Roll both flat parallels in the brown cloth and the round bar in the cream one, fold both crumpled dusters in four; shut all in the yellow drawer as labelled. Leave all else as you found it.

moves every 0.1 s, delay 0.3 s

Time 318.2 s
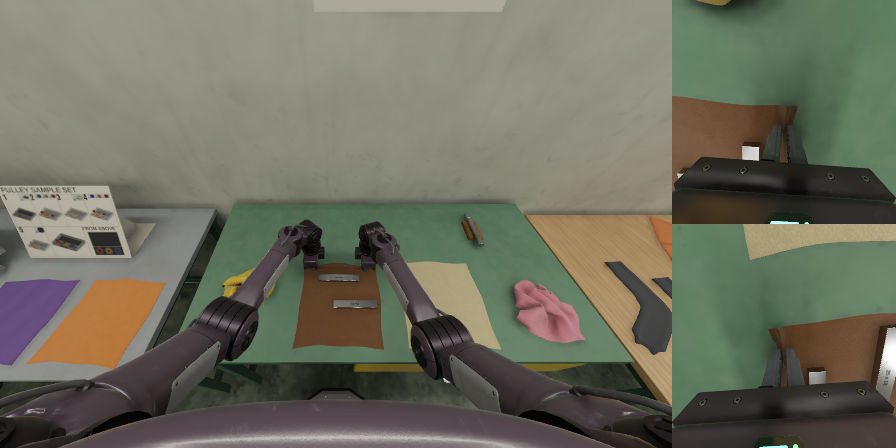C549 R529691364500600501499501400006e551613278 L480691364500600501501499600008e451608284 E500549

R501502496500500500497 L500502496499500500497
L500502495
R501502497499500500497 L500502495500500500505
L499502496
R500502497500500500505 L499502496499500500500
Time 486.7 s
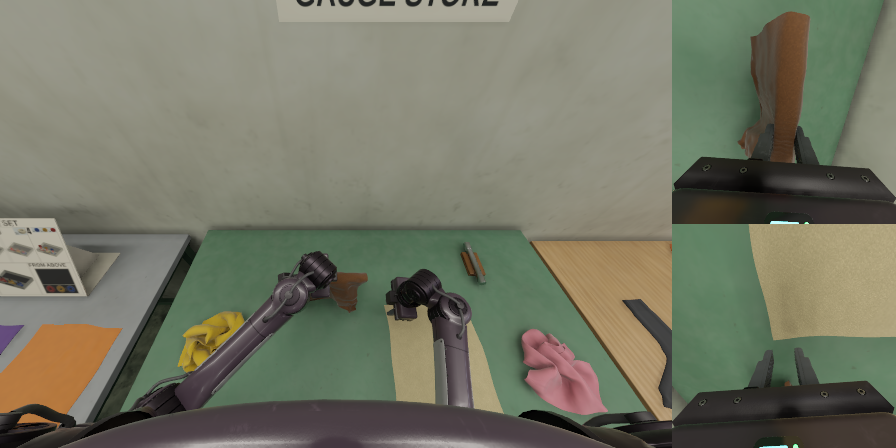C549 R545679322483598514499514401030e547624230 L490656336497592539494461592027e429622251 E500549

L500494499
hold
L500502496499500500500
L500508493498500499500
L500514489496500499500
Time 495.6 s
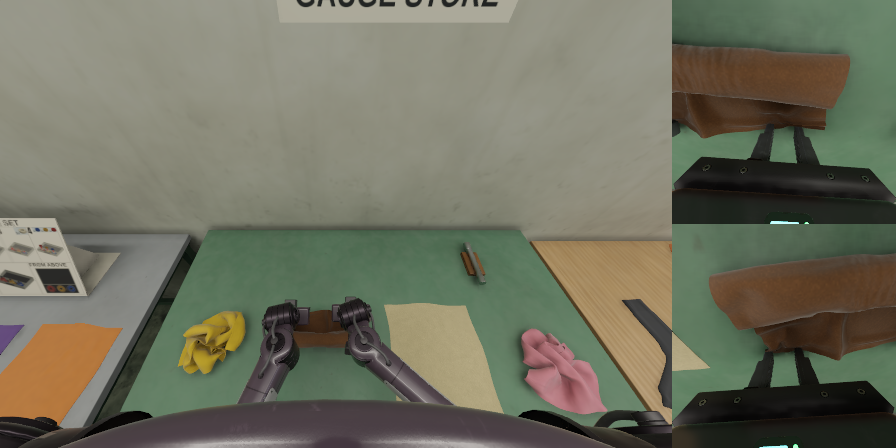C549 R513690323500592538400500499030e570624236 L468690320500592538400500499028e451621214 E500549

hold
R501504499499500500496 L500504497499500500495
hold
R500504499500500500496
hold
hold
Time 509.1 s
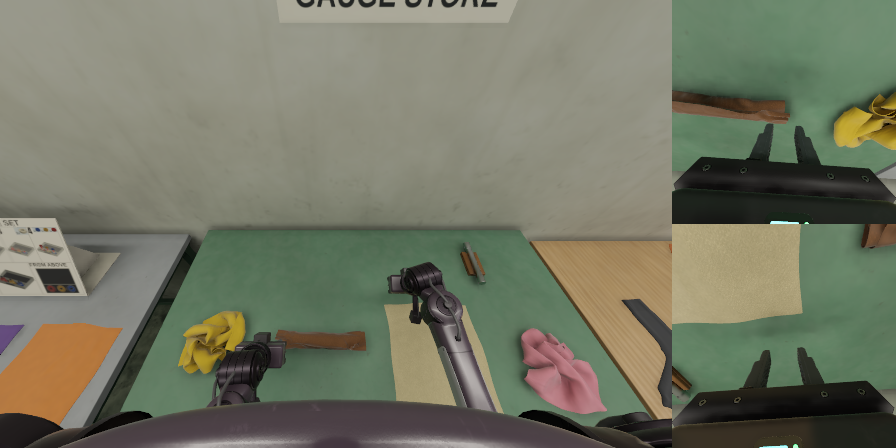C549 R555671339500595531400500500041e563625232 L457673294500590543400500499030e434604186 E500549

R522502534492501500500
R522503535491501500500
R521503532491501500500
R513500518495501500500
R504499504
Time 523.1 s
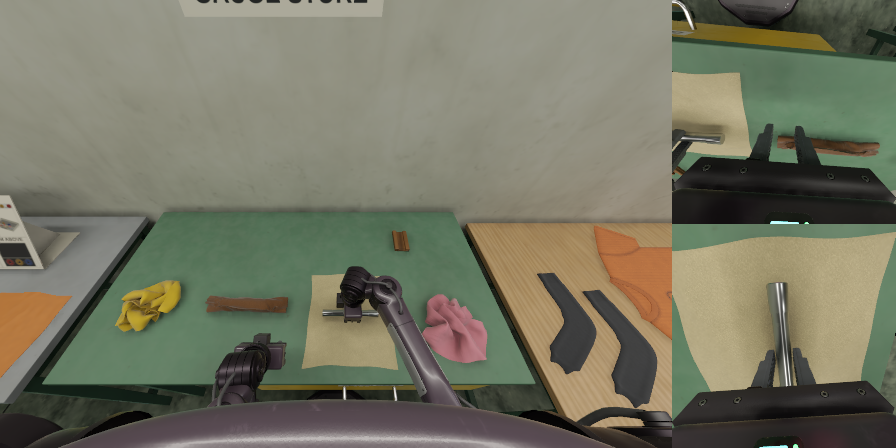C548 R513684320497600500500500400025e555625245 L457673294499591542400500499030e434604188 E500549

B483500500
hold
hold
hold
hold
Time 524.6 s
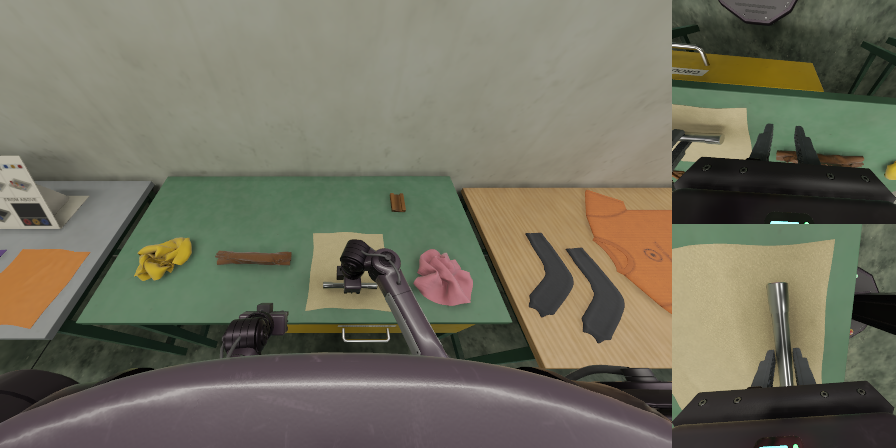C556 R513682321497600500500500400025e554623245 L457671295499591542400500499030e434602188 E500556

hold
hold
hold
R500500498
R499502498
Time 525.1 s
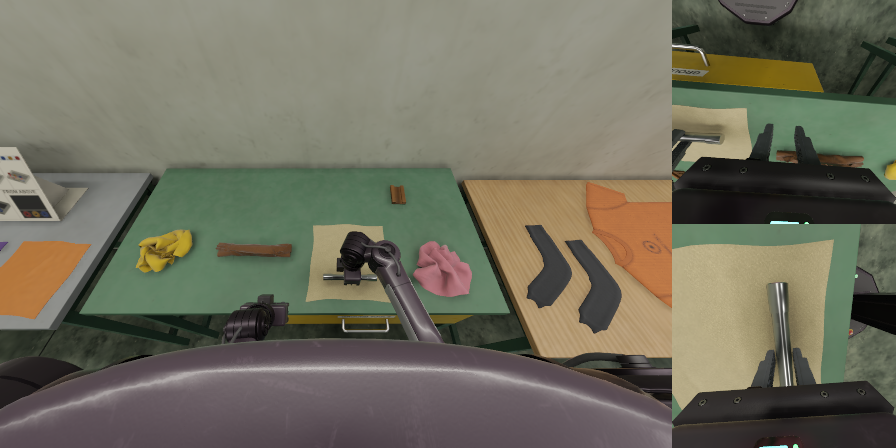C556 R513682321497600500500500400025e554623246 L457671296499591542400500499030e434602188 E500556

R500502498
R500502499
R500503499501499500500
R500502499
R500502498
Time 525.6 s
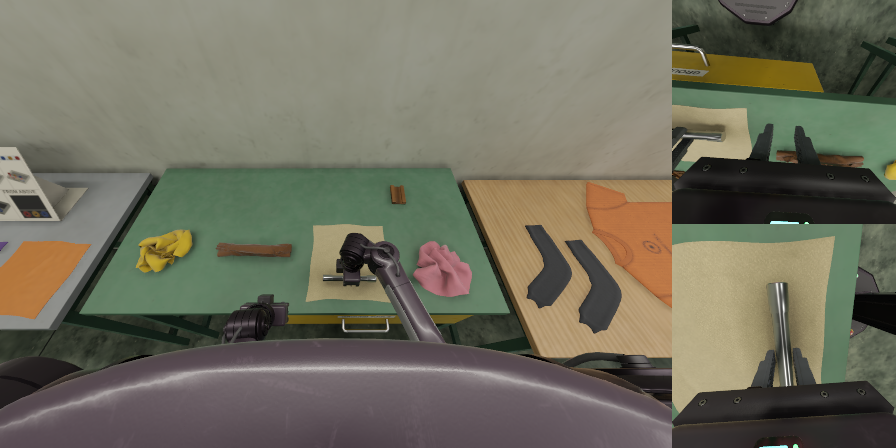C556 R512684321497600500500500400025e556623246 L457671296499591542400500499030e434602188 E500556

R499502498
hold
hold
R501498499
hold
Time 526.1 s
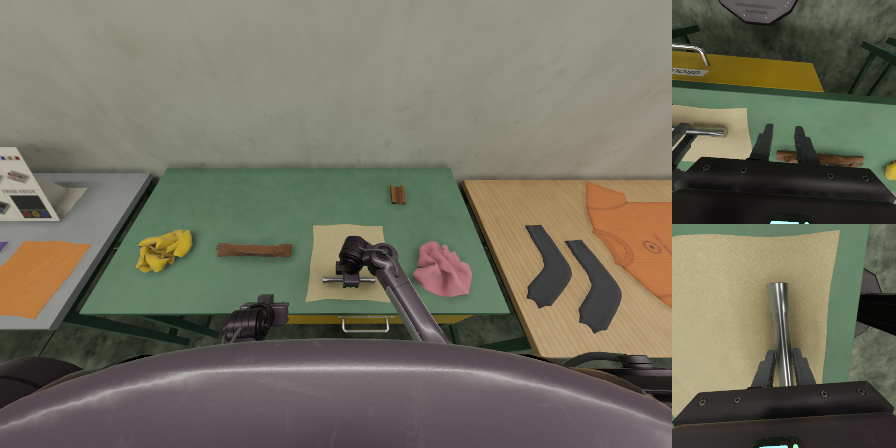C556 R512686321497600501501501400025e558623247 L457671296499591542400500499030e434602188 E500556

hold
hold
hold
R500498500
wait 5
R500499499
hold
hold
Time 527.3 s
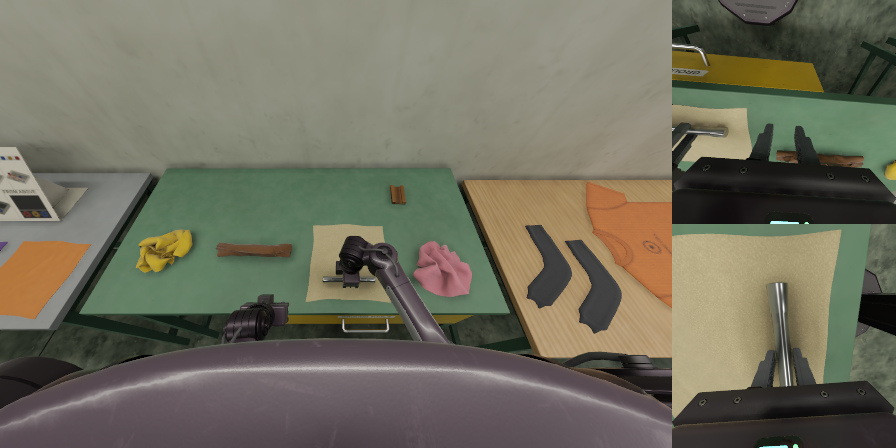C556 R512686321497600501501501400025e558623247 L457671296499591542400500499030e434602188 E500556

hold
R500500499500500500515
hold
R501499498
hold
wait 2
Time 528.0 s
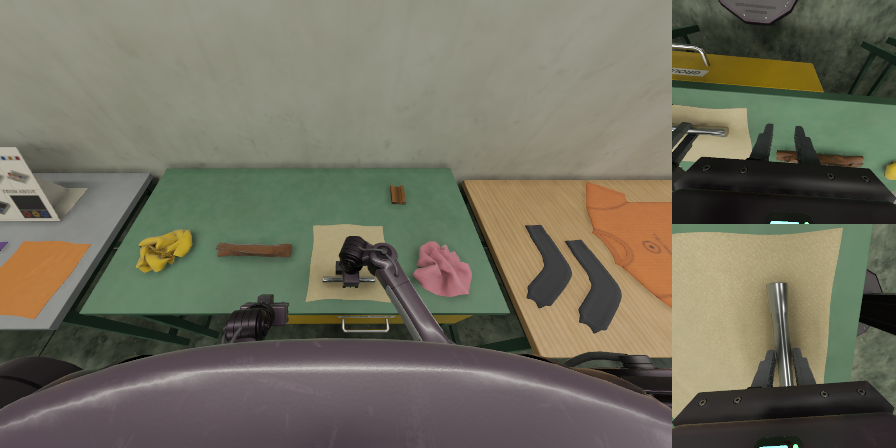C556 R512687321497600501501501400032e558623248 L457671296499591542400500499030e434602189 E500556

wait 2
R501493499
R501486499
R501484499
R501485498
R501488498
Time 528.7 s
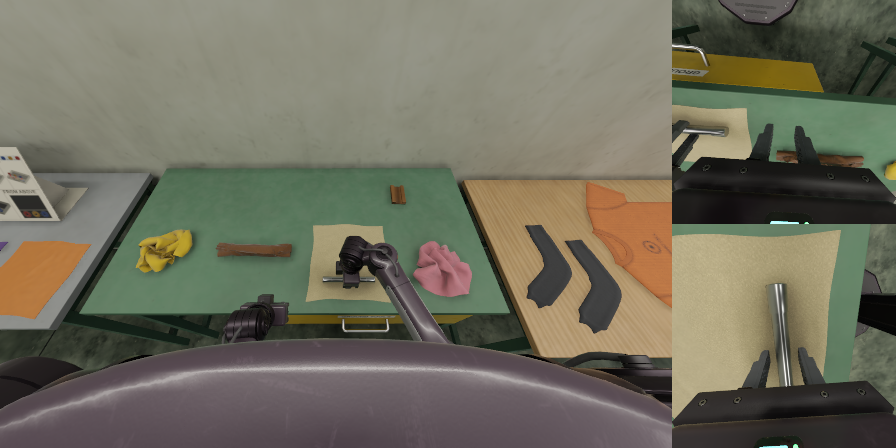C556 R512685321497600501501501400040e556623247 L457671296499591542400500499030e434602188 E500556

R501492499
R503495499500501500500
R503496498501502501497 L502500500
R505497497501505501500 L503500501
R507498496502507501500 L504500501
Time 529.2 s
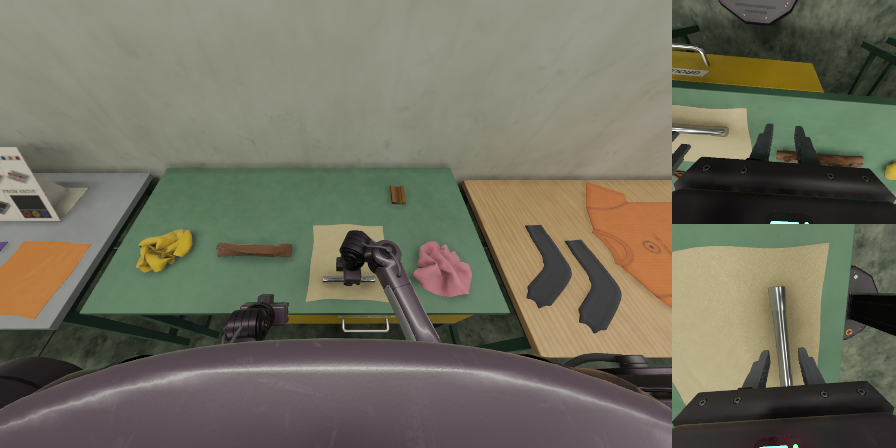C556 R513678321497600501500501400040e552623244 L457671296499591542400500499030e434602189 E500556

R508498496502509501500 L504500501
R510498496503512501496 L505500502
R511499495503513501500 L506501503
R511499495503514502500 L507501503500500500497
R511498494504515502500 L507501503
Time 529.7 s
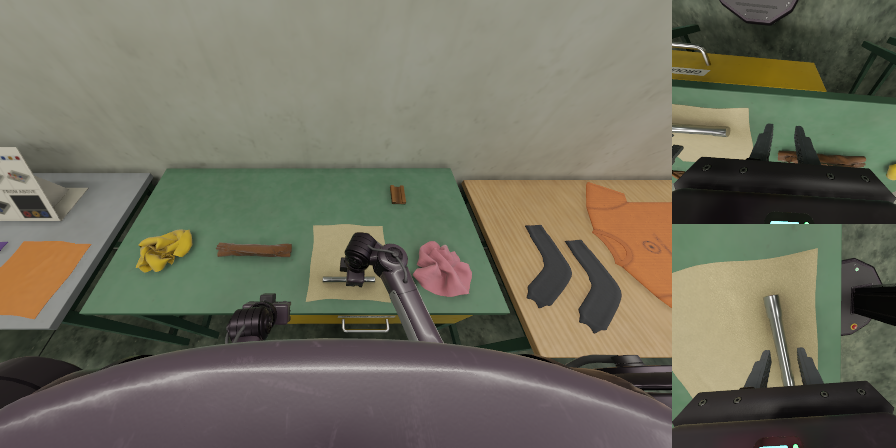C556 R516677319495600505485504401033e556623239 L459671297499591542400500499030e434604191 E500556

R512498494504516501497 L507502503
R513499494504517501500 L507502503
R513500494504517502500 L508502504
R513499495504516502500 L508502504499500500500
R512499495504516502496 L508502504499500500496
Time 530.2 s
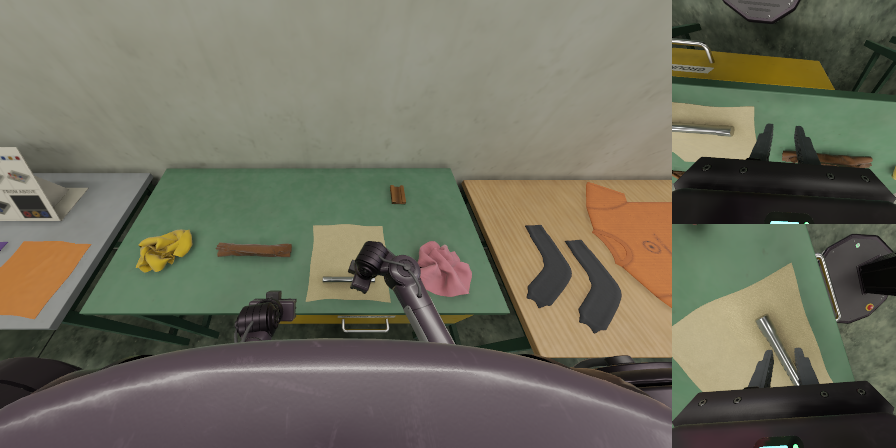C556 R523677317495599513456510411030e566622232 L463673299500591542400500499030e435607194 E500556

R511499495504516502500 L508502503
R511500494504516502500 L508502503
R510500494503515503500 L508503502
R509500494503514504500 L508503502
R508501495503515504500 L509504502
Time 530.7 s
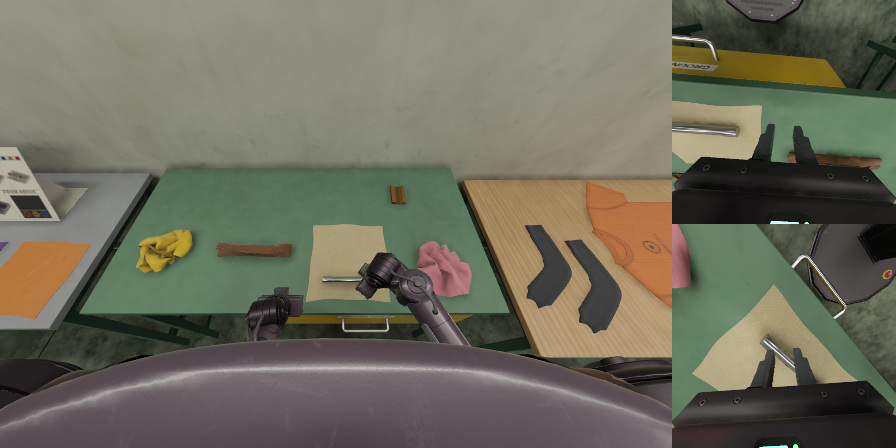C556 R529677314497597522430514430026e579619227 L467674302499591541400500499026e436611199 E500556

R508503494503515504500 L510505503
R509504495503515504500 L510505503499500500500
R509505495503515504500 L510506503
R508505495503516505500 L511507503499500500500
R508506494503516505500 L512507502
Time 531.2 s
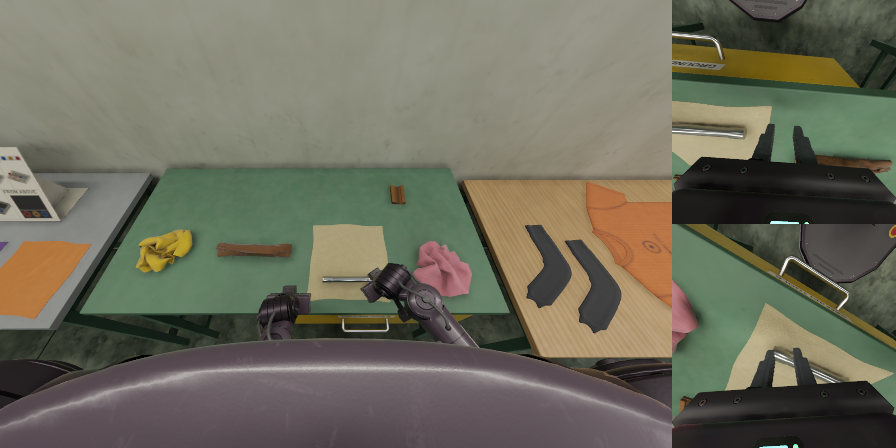C556 R534678312496596528414511451026e587615223 L472677304499591541400500499026e439614203 E500556

R508506494504516504500 L512507502499500499500
R508507493504517504500 L512508503
R508507494503517505500 L513508503499500500500
R507507495503516505500 L512507502
R504504496502510502500 L506504501
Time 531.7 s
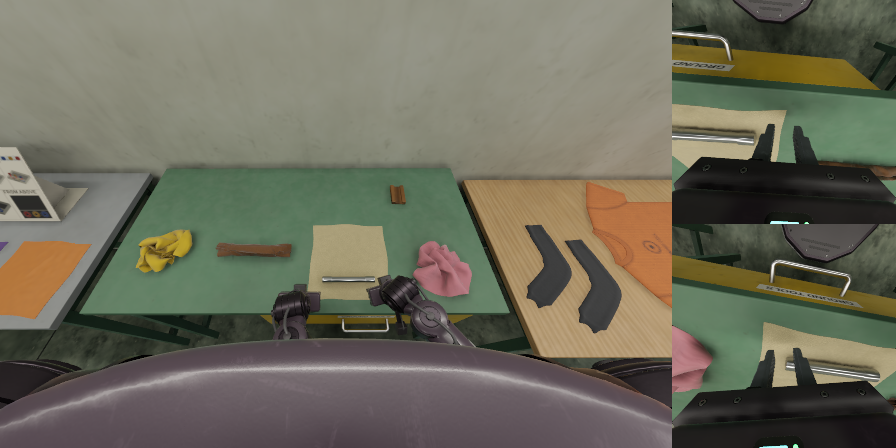C556 R539681309498594534402505480026e593611219 L478681306500592539400500499026e443616208 E500556

R501501498501503500500
hold
hold
hold
R500499499 L500500499
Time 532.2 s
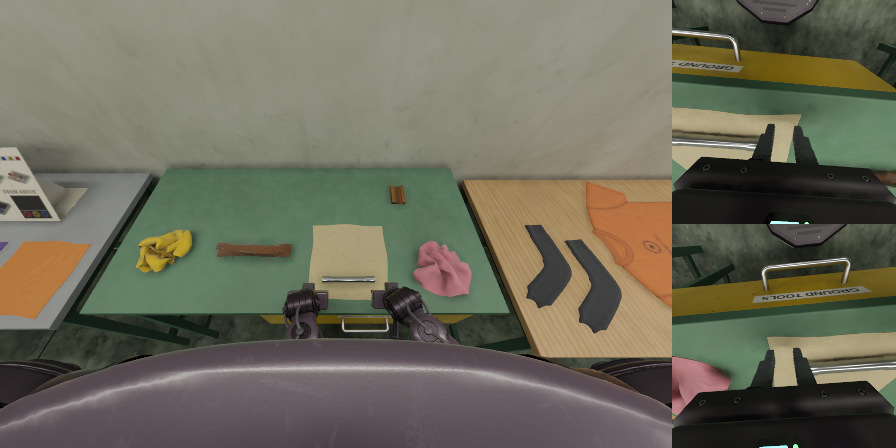C556 R541684308500592538400500499026e593610217 L482683307500592538400500499026e445617210 E500556

R500502499 L500503500
R499507499 L499508502
R499510500 L498511503499499500500
R499509501 L498510503
R499507500 L499507501
R499504499 L499504500
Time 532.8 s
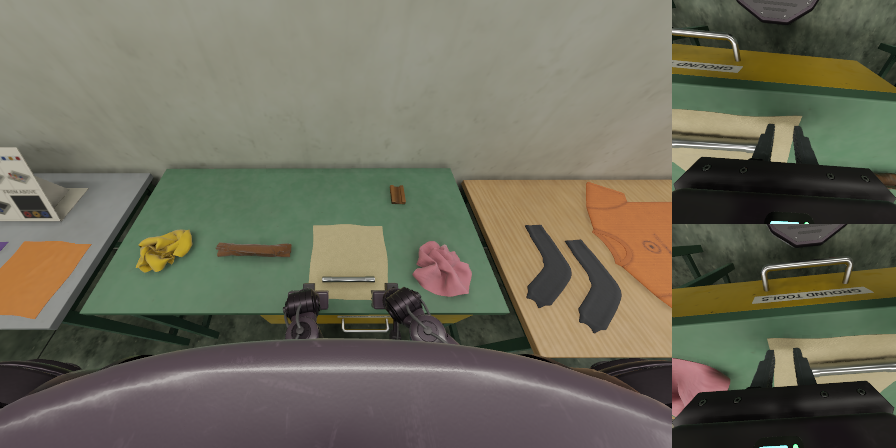C556 R541686308500593538400500499026e593611218 L482686308499593538400500499026e446618211 E500556

R499504499 L499504500
R499504499499500500500
R499504499499500500495 L499504500500500500495
hold
hold
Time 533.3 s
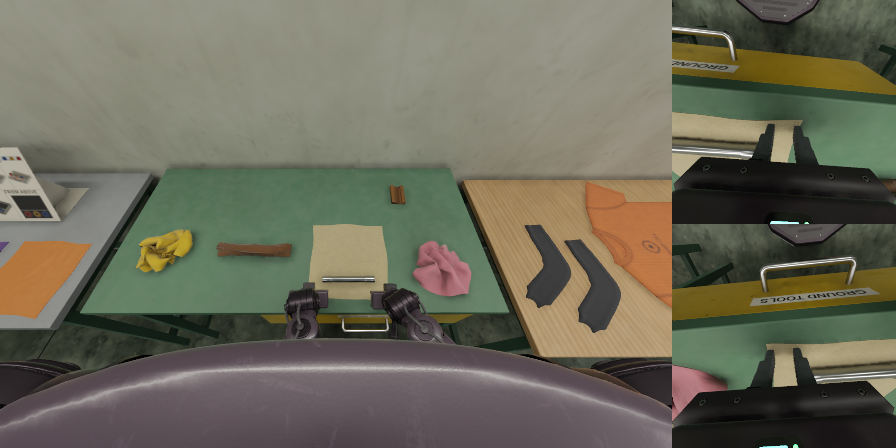C556 R541688309500592538400500499026e592611219 L482688309499593538400500498026e447618212 E500556

hold
R499504499499499500495 L499504500499500500495
hold
R500504499499500500500
hold
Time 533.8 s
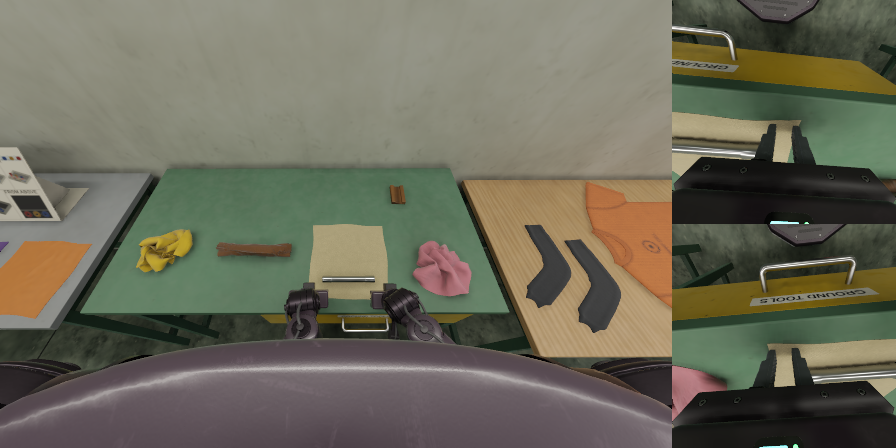C556 R541688309499592538400500498017e592612219 L482688309500593538400500498017e447618212 E500556

R500504499499500500495 L499504500500500500495
hold
hold
hold
R500504499500500500496 L499504500499501500496
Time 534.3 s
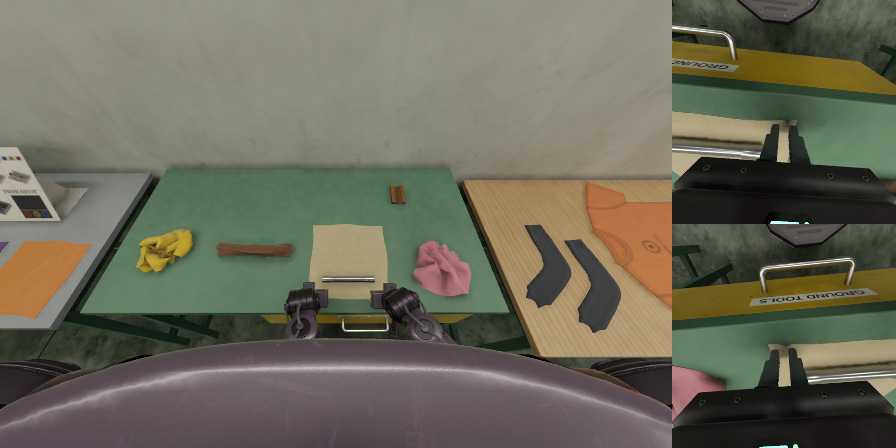C556 R541688309499593538400500499013e591612218 L482688309500593538400500498013e447618212 E500556

hold
hold
hold
R499504499499500499497 L499504500500500500497
hold
R499504499499499500506 L499504499500500501503
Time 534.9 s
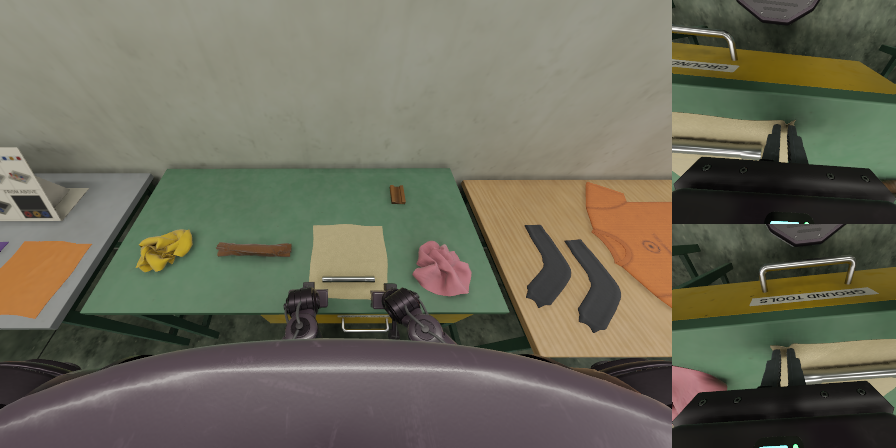C556 R541688309499592538400500499002e592611218 L482688309500593537400501499004e447618212 E500556

hold
R499504499500500500497 L499505499499500500497
hold
hold
R500504499499500500500
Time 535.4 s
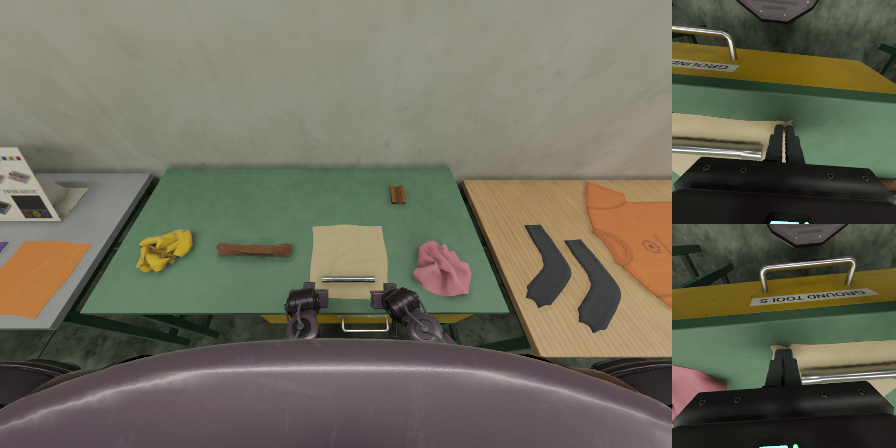C556 R541688309499592538400500499001e592612219 L482688309500593538400500498004e447618212 E500556

hold
hold
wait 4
R500500499 L500503499
R499497499 L501502499
R498495500 L502501499
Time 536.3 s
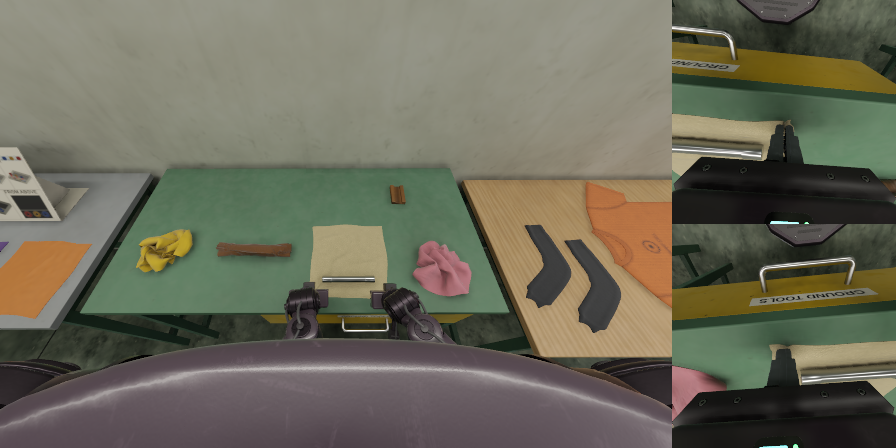C556 R541688309499592538400500499000e592612219 L482688309500593537400500498001e447618212 E500556

R498495500500500500518 L502501499
R496496500 L502501499
R494498500500500500536
R494500501
R495500500
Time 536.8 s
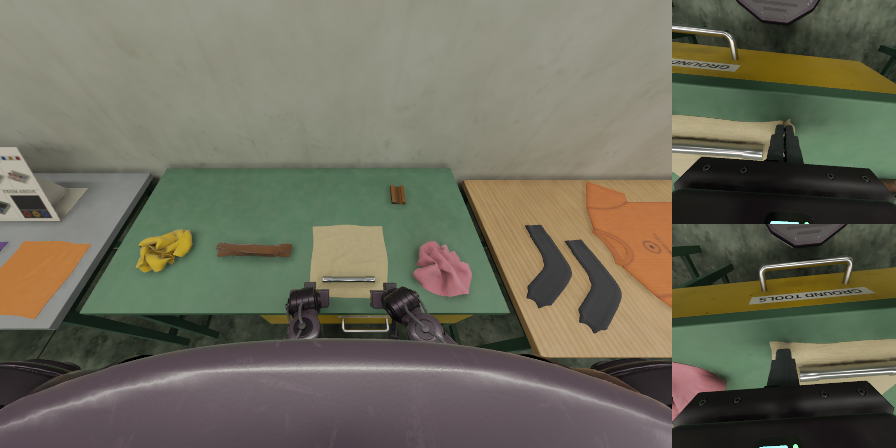C556 R540686309499593537400500499000e592612218 L483688309499593537400500498001e447618212 E500556

hold
R499500500
R500501500
R499503499
R500506499
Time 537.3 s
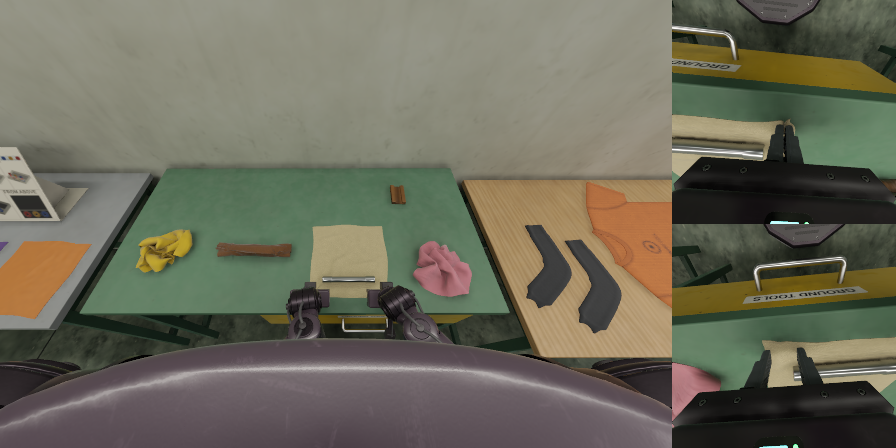C556 R538686309499593537400500499036e591612220 L483688309499593537400500498001e447618212 E500556

R500507499
R500505499
hold
hold
R500504499500500500493
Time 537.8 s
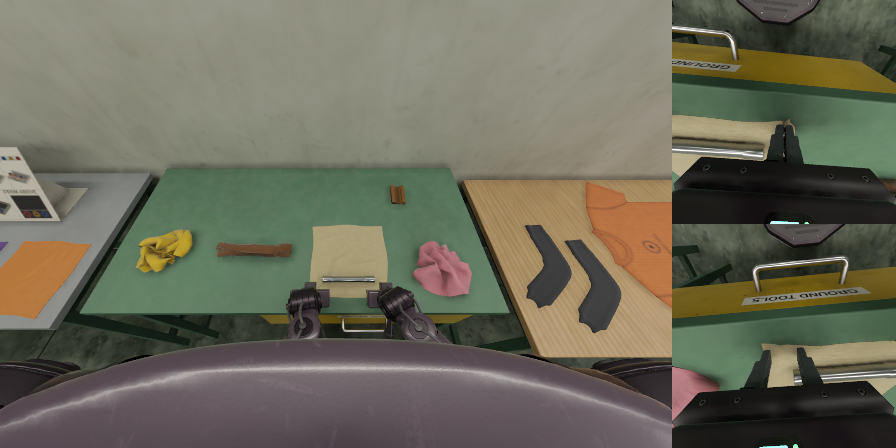C556 R538688309499593538400500499036e591613220 L483688309499593537400500498001e447618213 E500556

hold
hold
R500504499499500500504
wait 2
R499504498500500500493
hold
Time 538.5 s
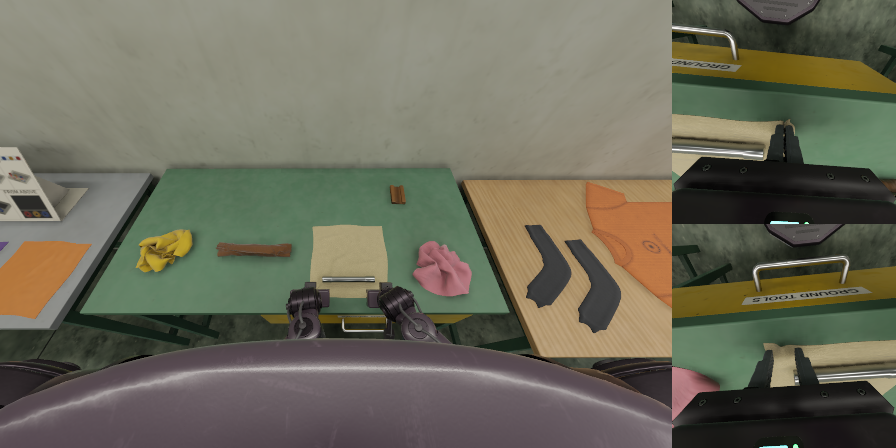C556 R538688310500593537400500499030e591613220 L483688309499593537400500498001e447618213 E500556

hold
hold
hold
hold
R499504498
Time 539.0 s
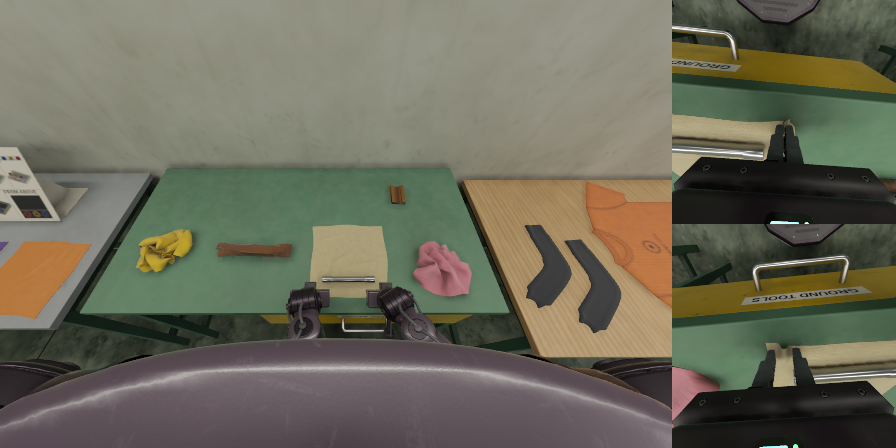C556 R538688309500593538400500499024e591613220 L483688309499593537400500498001e447618213 E500556

R497504498
R496504498500499500495
hold
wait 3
R498504498499500500500
R498504498499500500495
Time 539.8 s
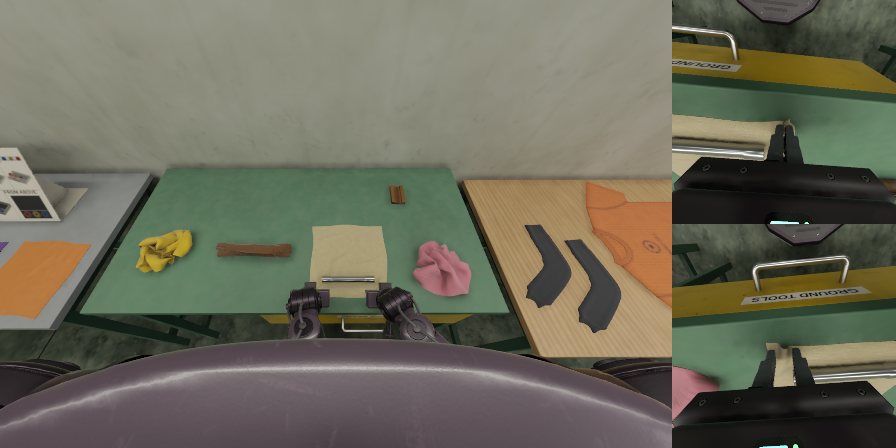C556 R537688309500592538400500499019e591613221 L483688309499593537400500498001e447618213 E500556

hold
hold
hold
R499504499499500500495
hold
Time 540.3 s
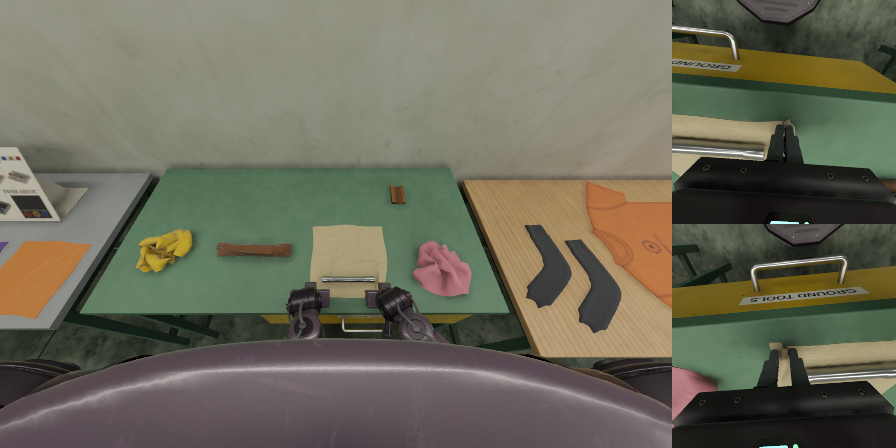C556 R537688309500593538400500499015e591613221 L483688309499593537400500498001e447618213 E500556

hold
hold
R500504498500499500497
hold
hold
hold
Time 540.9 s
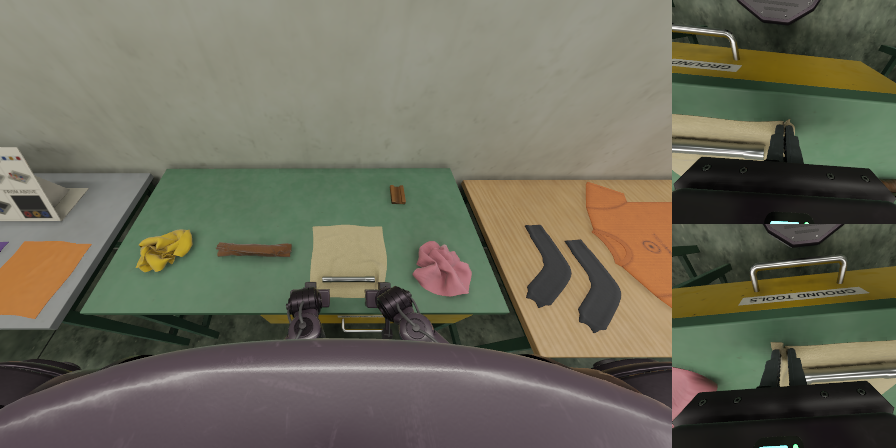C556 R537688310500593538400500499007e591613221 L483688309499593537400500498001e447618213 E500556

R500504498499500500497
hold
R500504498500500500497
hold
hold
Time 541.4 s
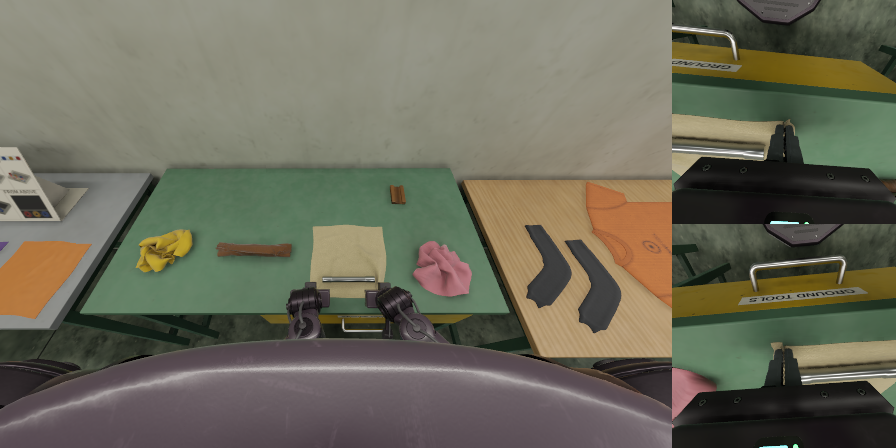C556 R537688309499593538400500498002e591613221 L483688309499593537400500498001e447618213 E500556

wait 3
R500495501e503500503 L500493501
R500487503 L500486503
R500483505 L500484505
R499483506 L499485505
R499486506 L499488505
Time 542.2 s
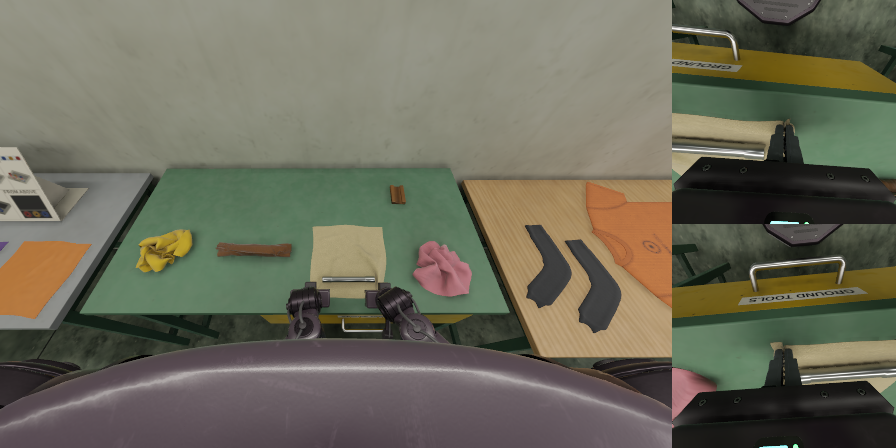C556 R537685310499593538400500498002e592613221 L483685310500593537400500499001e446619213 E500556

R500488507499500499500 L499489507
R500490509 L499490509499500500500
R499491510498500500500 L499492510498500500500
R499493511 L499495511498500500500
R499496511498500500500 L499496511498500500500
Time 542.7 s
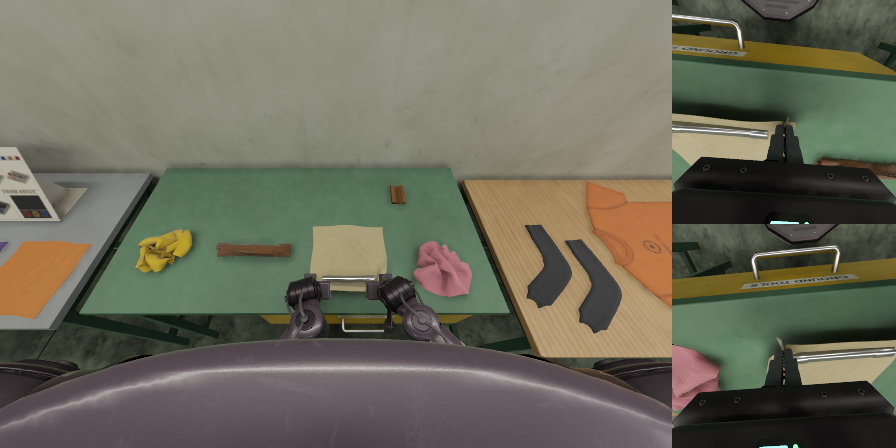C556 R537678314500593537400500498002e589614222 L483678314500593536400500499001e446620219 E500556

R500499510498500500500 L499498510498500500500
R500501510498500500500 L500500510498500500500
R500502511497500499500 L500501511497500500500
R500502511497500500500 L499502511497500500500
R499502510497500500500 L499503510497500500500
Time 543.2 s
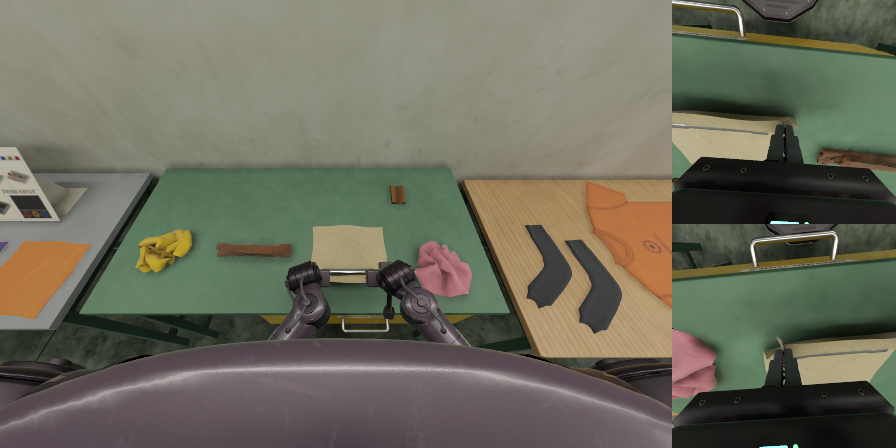C556 R537677320499594533400500498002e581618224 L483677319500594533400500499001e447622226 E500556

R499502509497500500500 L499503509497500500500
R500502508497500500500 L499502508497500500500
R499502507498500500500 L499502507498500500500
R499502507498500500500 L499503507498500500500
R500502507498500500500 L500503507498500500500
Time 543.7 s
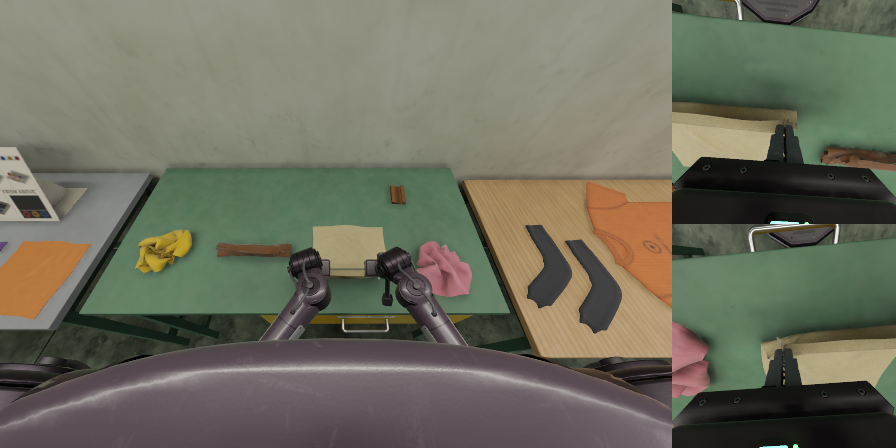C556 R536678326499596527400500498002e572621228 L483678325500596527400500498001e450623233 E500556

R500503507498500500500 L500502507498500500500
R500503506 L499502506
R499502505499500499500 L499503505499500500500
R500502505499500499500 L500503504499500500500
R500503504498500500500 L500503504498500500500
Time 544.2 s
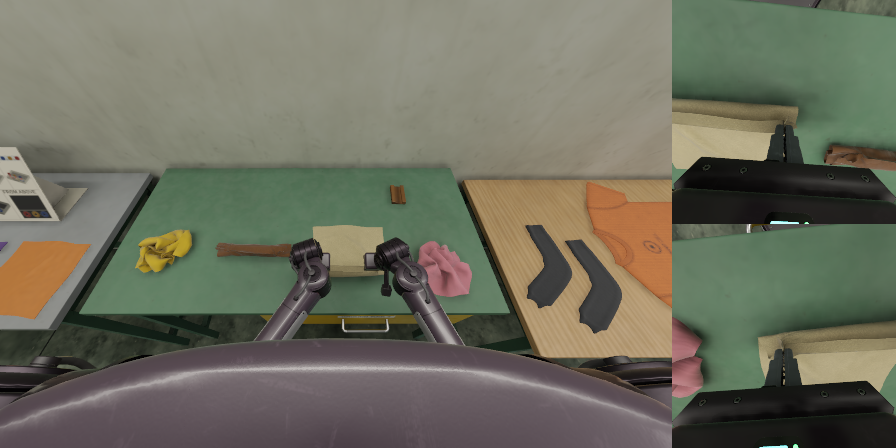C556 R536680331499597523400499498002e568622233 L483680330500597523400500499001e453623238 E500556

R500503503 L499502504
R500502502 L499501502
hold
hold
hold
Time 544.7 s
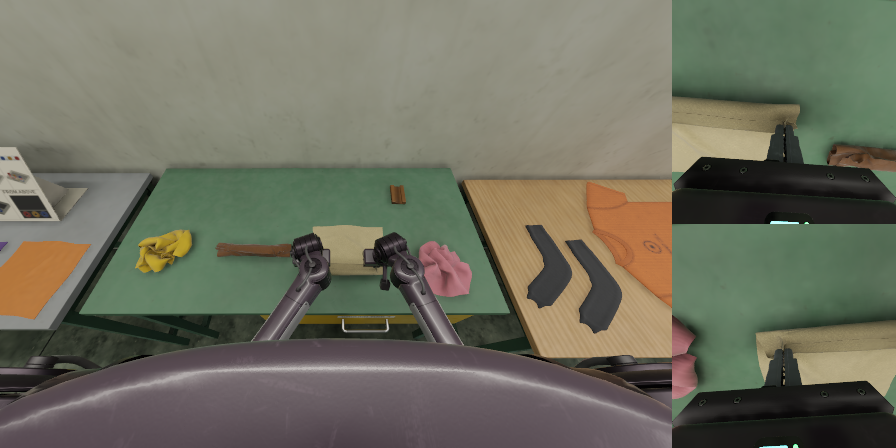C556 R536682333500598521400500498002e566623236 L483682333500598520400500499001e455623241 E500556

hold
hold
L499500500
L498500500
hold
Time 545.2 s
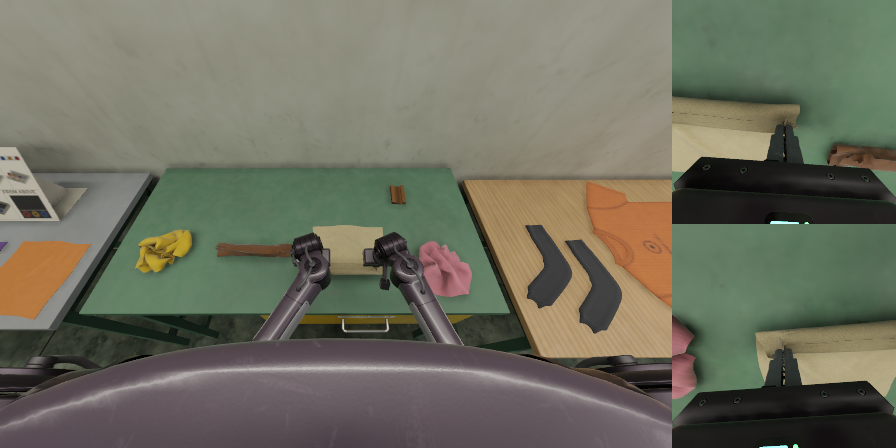C556 R536682333500598521400500498002e566623236 L483682333500598521400500498001e455623241 E500556

hold
hold
R500503502497500500500 L499503502497500500500
R500506505495500500500 L499507505495500500500
R500506506495500499500 L500506506495500500500
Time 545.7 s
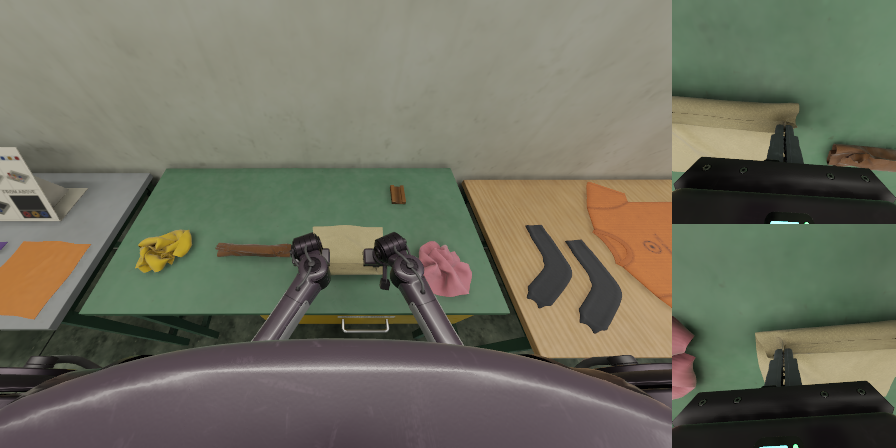C556 R536682333499598521400500498002e566623236 L483682333500598521400500498001e455623241 E500556

R500505503496500499518 L499504504497500500519
hold
R500501497500500500500
hold
hold
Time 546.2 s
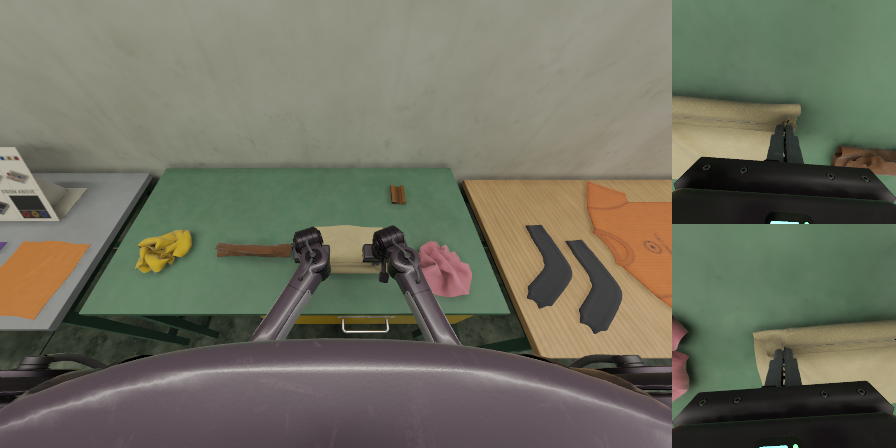C556 R536684335500599514400500498002e562623241 L483685335500599514400500499001e457622245 E500556

hold
hold
hold
hold
R499499499
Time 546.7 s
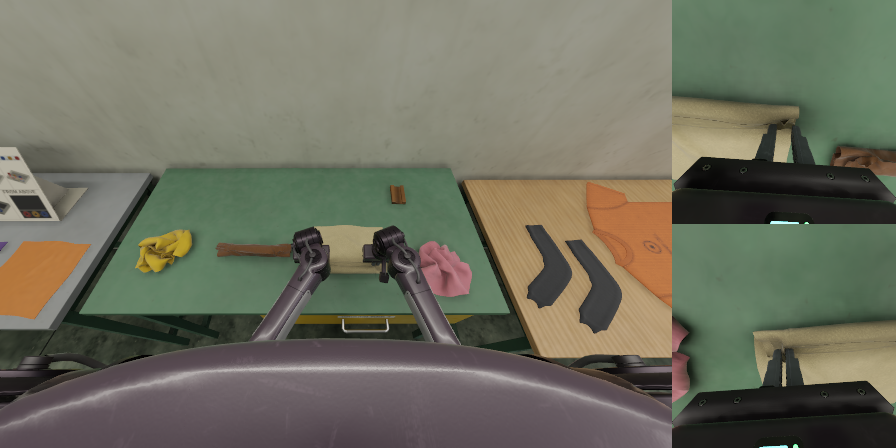C556 R536684335500599514400500499020e562623241 L482685335500599514400500499020e457622245 E500556

hold
hold
hold
hold
hold
